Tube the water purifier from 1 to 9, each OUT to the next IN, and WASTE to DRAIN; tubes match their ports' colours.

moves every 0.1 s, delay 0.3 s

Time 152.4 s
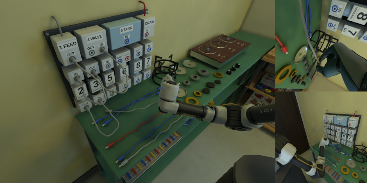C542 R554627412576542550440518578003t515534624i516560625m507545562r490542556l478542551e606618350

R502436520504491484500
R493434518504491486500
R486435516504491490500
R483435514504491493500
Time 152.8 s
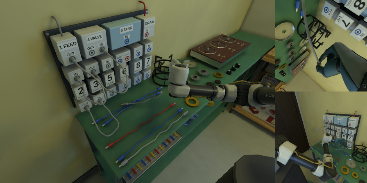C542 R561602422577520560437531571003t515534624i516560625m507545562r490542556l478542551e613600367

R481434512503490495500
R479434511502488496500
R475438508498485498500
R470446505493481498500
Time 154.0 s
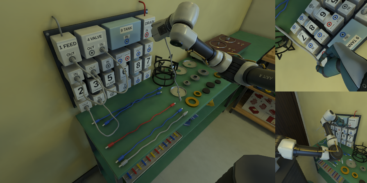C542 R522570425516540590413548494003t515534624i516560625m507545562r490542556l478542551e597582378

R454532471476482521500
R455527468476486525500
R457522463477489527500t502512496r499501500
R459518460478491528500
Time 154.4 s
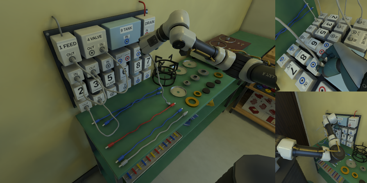C542 R503586414480566573414524454003t515534624i516560625m507545562r490542556l478542551e603579379

R462514461480494528500
R465510466482496527500
R468506479485497522500
R470502493490498516500
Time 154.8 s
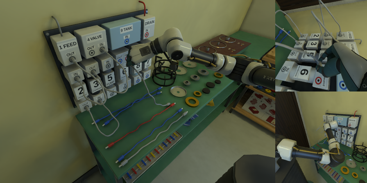C542 R487593400449571549420482443004t516534624i516560625m507545562r490543556l478542551e605583377

R475500506495499509500
R483500511
R492498508
R498498502
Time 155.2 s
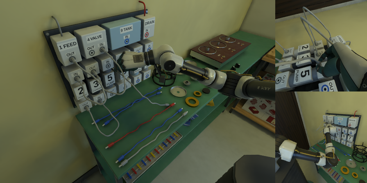C542 R472595393429562534431450447004t516534624i516559625m507545562r490543556l478542551e595599368

hold
hold
hold
hold
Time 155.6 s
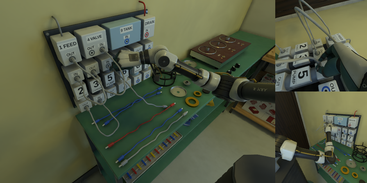C542 R470595396429561534432450447004t516534624i516559625m507545562r490543556l478542551e592599367

hold
R498498502499501499500
R495498505498503499500
R493497506
R495498504
hold
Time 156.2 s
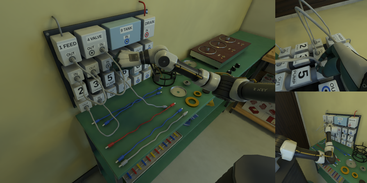C542 R469595397430562534431450448004t516534624i516559625m507545562r490543556l478542551e590600367

R500498500
hold
R500498499
hold
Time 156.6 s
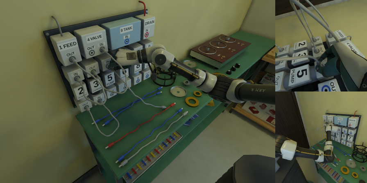C542 R467595398430563534430450450004t516534624i516559625m507545562r490543556l478542551e588600366

Rt500517494i502485494m500500501
R498498501t502526490i504476490
R497498504t502528488i505474488
R496498506
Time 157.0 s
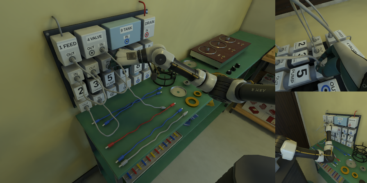C542 R467595399430563534430450450004t516534624i516559625m507545562r490543556l478542551e587600366

R495498507
hold
hold
hold
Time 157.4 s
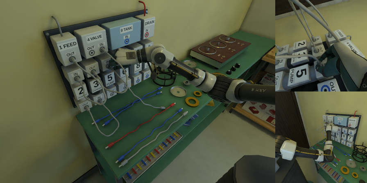C542 R467595399430563534430450450002t517535624i516559625m507545563r490543556l478542551e586600366

hold
Ri505473488
R499500500t500524490i504477490m500500501l500500501
R501500497t499511496i502489496m500498504r500499502l501498503
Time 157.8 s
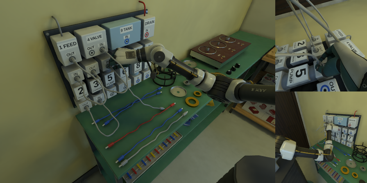C542 R466595400430563534430449449002t518535624i516559625m507545563r490543556l478542551e585599366

R503500494501499500500t497498500i498502500m499499507r500499505l501497505
R505499491502497501500t498494500i497506500r500498508l501498504
R509498488502496501500t498493500i498506500m500500504l500499503
R511498487502496501500t499494500i499505500m500500502r500499505
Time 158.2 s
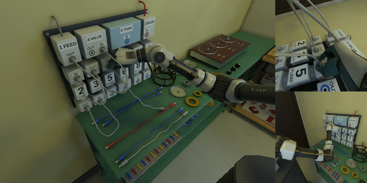C542 R467595400430563534430450450003t517534624i517560625m507544566r490542558l478541553e587600366

R508497491501497501500t500498500i500502500m500500502r500500502l500500502
Rm500500502l501500502
Ri500499500m500500502
Rm500500502l501500502
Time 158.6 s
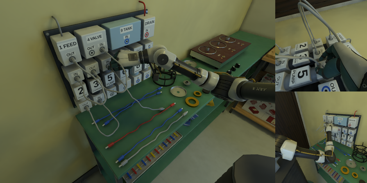C542 R469595396428561533433450445012t515528624i515566625m506544571r490540565l478539556e592599368

hold
R501499498t500503500i500496500
R500500498
R499501498t500503500i500496500
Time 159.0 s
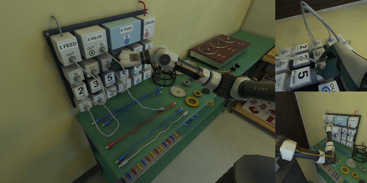C542 R470595396427561532434450444012t515527624i515566625m506544573r490541566l479539559e593598368

Rt500503500i500496500
R500499499i500496500
R500498499t500503500i501495500
R500498500i501495500
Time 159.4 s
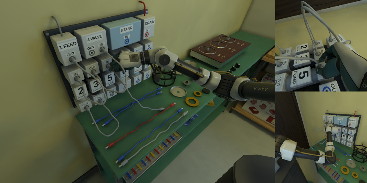C542 R470596395427561532434450444007t515530624i515562625m506544574r490541566l479539559e592599368

R498497501t500503500i501495500
R497497504t500503501i500495500
R497496506t500498501i500495500
R497496507t499500500i500498499
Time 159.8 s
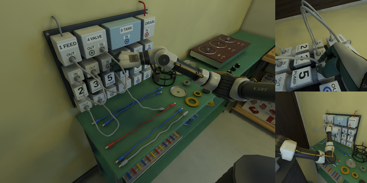C542 R469596396427561532434450444002t515533624i516557626m506544574r490541566l479539559e592599368

R496496510t500509498i502490497m500500499r500500499l500500499
R495498513t499511497m500500498r500500498
R493499514t498512497l500501498
R492500515
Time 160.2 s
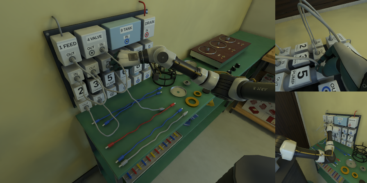C542 R468595397427561531434450444001t517532625i517552626m506544574r490541566l479539559e589598368

hold
hold
R493503513
hold
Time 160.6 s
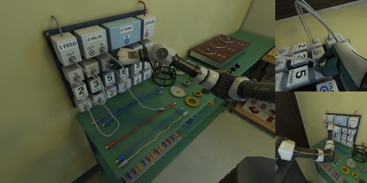C542 R468594398427561530434449444001t520532625i518551626m506544572r490541564l478540557e587597368

hold
R491503514
R490503515
R490503514
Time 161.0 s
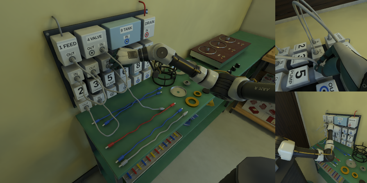C542 R468594398427561530434449444001t520532625i518551626m506544572r490541564l478540557e587597368

hold
hold
R496503508m500500499r500500499
R500503504t495508498i499496499r501500500
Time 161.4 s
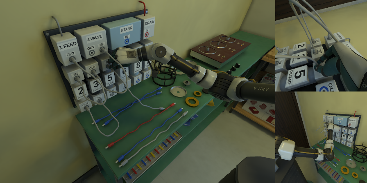C542 R467594399427561530434449444001t520532625i518552626m506544572r490541564l478540557e585597367

R503503499t495501499i499506500m500500501r500500501l500500501
R505502496t496496499i498512499m500500503r500500502l500500502
R505500494t497494499i498514499
R505497494i498511497
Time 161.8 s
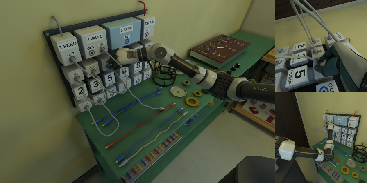C542 R467594399427561531434449444000t518533625i517553626m506544571r490541564l478540557e588598368

R508489494i499506499r500500501l501499501
R513483494i500501500
R516481494i500498501
R517481496t500500501
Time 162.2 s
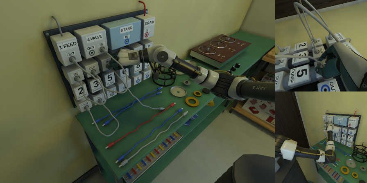C542 R469595398427561532434450445012t515528624i515567625m506544574r490541565l478540559e592597369

R520485499499502497500
R523491502497505494500
R523504505494510489500
R522518508491515486500
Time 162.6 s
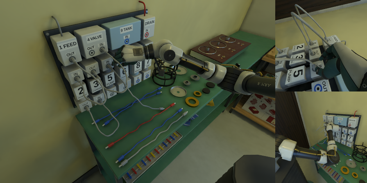C542 R476588397428561532433450445012t515528624i515566626m506544574r490540566l479539560e601588375

R522530510489521484500
R524537510488525483500
R527539507488529484500
R530538503489531486500
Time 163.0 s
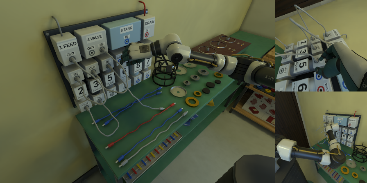C542 R484591400441572536421456457012t515528625i515565626m506544574r490540566l479539560e608582378

R534538498490532488500
R537537495490533490500
R538535493490534492500
R540533493491534493500
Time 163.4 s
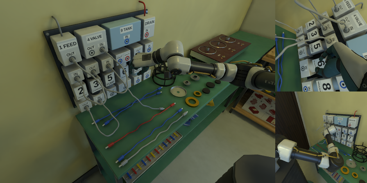C542 R496607403473588539404472497012t515528625i515565626m506544574r490540566l479539560e609589374

R541532493492534494500
R541532492493535494500
R540533491494535495500
R537534491495533495500
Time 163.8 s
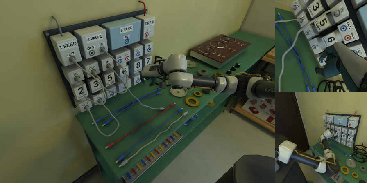C542 R515624402504595531414487549012t515528625i515565626m506544574r490540566l479539560e612601366

R530538490496528496500
R520540489497521496500
R508536491499512497500
R499529494
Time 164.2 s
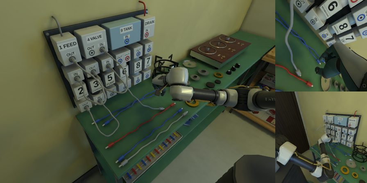C542 R531638399521596517445497584012t515528625i515565626m506544574r490540566l479539560e612613355

R496517497
R498506498
hold
hold
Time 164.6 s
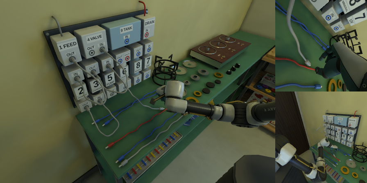C542 R534651396526596512458500591012t515528625i515565626m506544574r490540566l479539560e608621345

R497504498502498496500
R494509497504496491500
R491514495504496490500
R491515495504497492500
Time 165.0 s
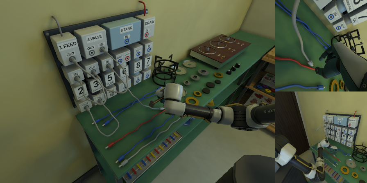C542 R534652396526596512458500591012t515528625i515565626m506544574r490540566l479539560e608621345

R493514496502498495500
R496511497
R498506498
hold
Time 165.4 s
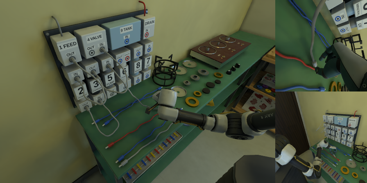C542 R532657395536591519454500589012t515528625i515565626m506544574r490540566l479539560e600625337

R500498499501500500500
hold
hold
hold
